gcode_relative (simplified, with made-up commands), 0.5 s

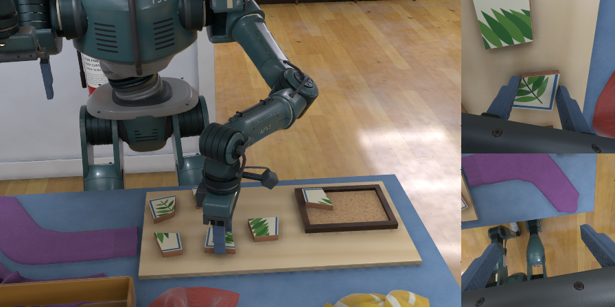R 366 -226 270, 0 0 -100, 0 -100 0, 110. L 557 129 32, 0 0 -100, 93 -36 0, 50. Base. Camera 1341 16 738, -83 14 -55, 17 99 -1

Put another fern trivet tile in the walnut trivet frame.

T2 G91 G1 X-3.6 Y15.2 Z35.4 A-0.2 B0.0 C-8.7 S39.5
